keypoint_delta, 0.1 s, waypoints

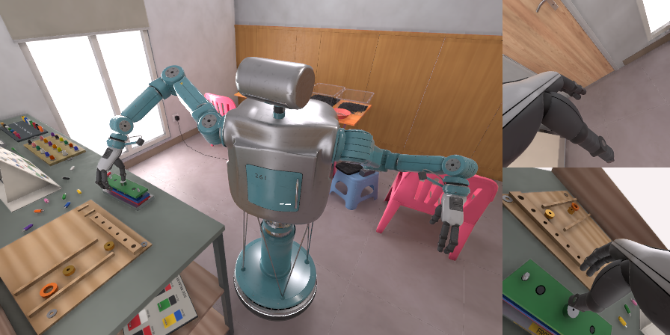R -532 575 764, 0 100 -1, -49 -1 -87, 47, tips 15 16 125, 24 78 126, 7 78 125. L 585 627 538, 0 100 0, 31 0 95, 96, tips 15 12 123, 21 -106 124, 4 -106 125. Base. Camera 676, -1 56 83, 100 1 0

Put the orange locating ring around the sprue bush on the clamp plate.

R494501422500501503496499491t500496500i500502500m500502500 L500499500 B500499500
